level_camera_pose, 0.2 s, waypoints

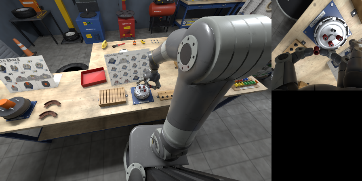R 120 605 468, 1 100 0, -81 1 58, 15, tips 0 -21 158, 30 106 171, 0 17 160, -30 106 171. Camera 745, 0 82 58, 100 0 0
R530651367501600500419501558015t500500500i500500500m500500500r500500500

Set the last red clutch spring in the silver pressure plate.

R517651365500600500418500558001t500502499m500497498
